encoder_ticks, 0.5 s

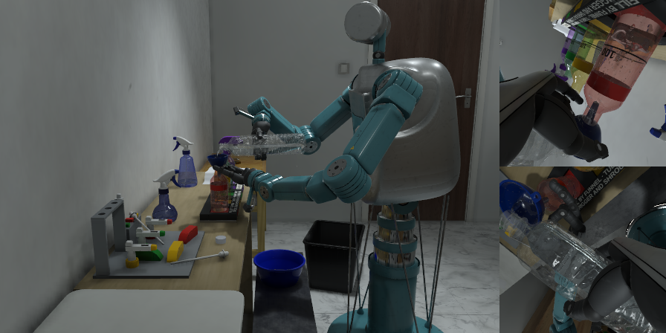R joints 50 12 -35 100 77 -87 142, 463 66 991, -11 99 0, -3 -1 -100, 43, tips 14 16 123, 20 78 125, 3 69 128. L joints 45 37 -68 93 -121 -22 59, 593 74 921, 93 -17 34, 12 98 17, 50, tips 15 -2 125, 15 -91 125, 6 -43 74. Torso joints 268. Base. Camera 401 1464 1225, 7 -98 -21, -100 -7 -2
2617,2186,1654,3188,2921,1061,3658,43,14,16,123,20,78,125,3,69,128,2558,2475,1274,3102,667,1796,2722,50,15,-2,125,15,-91,125,6,-43,74,268,0,0,2048

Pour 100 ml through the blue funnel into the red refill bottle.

2619,2186,1653,3188,2921,1058,3662,28,16,39,119,20,67,124,4,48,121,2558,2475,1274,3102,667,1796,2722,51,15,-2,125,15,-91,125,6,-43,74,268,0,0,2048
